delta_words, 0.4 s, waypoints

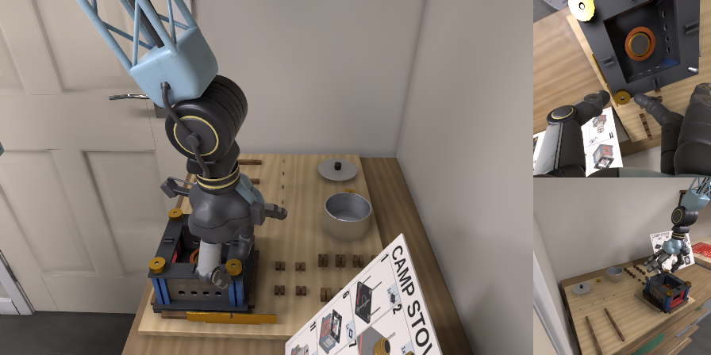R -66 500 460, 3 100 7, 45 -8 89, 40, tips 0 -33 176, 30 120 161, 0 31 178, -30 124 157. Base. Camera 634, -1 58 81, 100 2 0

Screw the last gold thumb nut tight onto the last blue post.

R up 9 open 1t500500500i500505496m500500500r500500500 B500500500
